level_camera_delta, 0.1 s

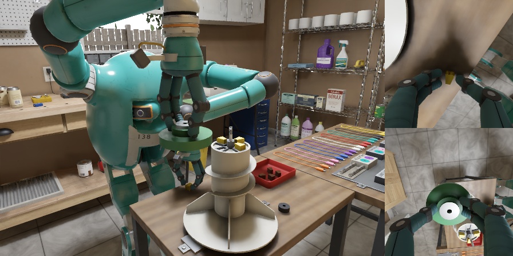R -19 125 433, 0 100 1, -56 -1 83, 39, tips 0 -29 145, 12 27 146, -12 29 146. L -24 432 781, 0 100 0, -88 0 47, 25, tips 0 21 146, 12 -21 147, -12 -21 147. Base. Camera 459, -1 29 96, 100 3 0

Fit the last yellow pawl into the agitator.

R500500500500500500485t500527490i500483495m500477492 L500503500500500500490t500494500i500506500m500504500 B500500500
